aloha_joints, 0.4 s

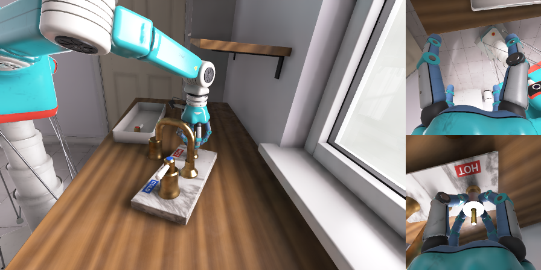R joints 75 95 -90 92 103 -69 36, 414 -554 83, 1 0 -100, 90 -43 1, 28, tips 0 -21 121, 21 0 122, 0 21 122, -21 0 122. L joints 108 42 -70 95 -68 98 -11, 412 74 299, 0 0 -100, 0 -100 0, 126, tips 0 73 123, 73 0 123, 0 -73 123, -73 0 123. Torso joints 403. Base. Camera 46 -966 379, 63 64 -44, 74 -67 9
[1.891, 0.737, -1.219, 1.662, -1.180, 1.707, -0.199, 1.00, 0.000, 0.073, 0.123, 0.073, 0.000, 0.123, 0.000, -0.073, 0.123, -0.073, 0.000, 0.123, 1.303, 1.663, -1.578, 1.614, 1.798, -1.196, 0.624, 0.23, 0.000, -0.021, 0.121, 0.021, 0.000, 0.122, 0.000, 0.021, 0.122, -0.021, 0.000, 0.122, 0.403, 0.000, 0.000, 0.000]

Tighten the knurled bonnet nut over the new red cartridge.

[1.890, 0.737, -1.220, 1.664, -1.180, 1.706, -0.198, 1.00, 0.000, 0.073, 0.123, 0.073, 0.000, 0.123, 0.000, -0.073, 0.123, -0.073, 0.000, 0.123, 1.314, 1.664, -1.591, 1.616, 1.798, -1.193, 1.529, 0.11, 0.000, 0.002, 0.107, -0.014, 0.000, 0.097, 0.000, -0.014, 0.097, 0.014, 0.000, 0.097, 0.403, 0.000, 0.000, 0.000]
